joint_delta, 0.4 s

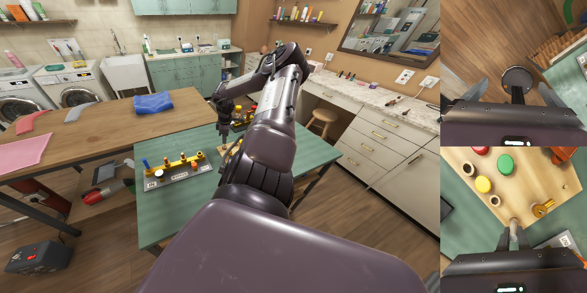R joints 13 113 -53 85 -53 25 69, 264 -669 74, 0 0 -100, -20 98 0, 15. L joints 145 20 -123 96 -75 49 158, 470 100 334, 0 0 -100, 0 -100 0, 110. Torso joints 739. Base. Head -70 44. Camera 82 -81 614, 24 -68 -69, -94 -34 0

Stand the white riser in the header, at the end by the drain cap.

R506518505510489510500485 L500501500501500500500500 B500500500
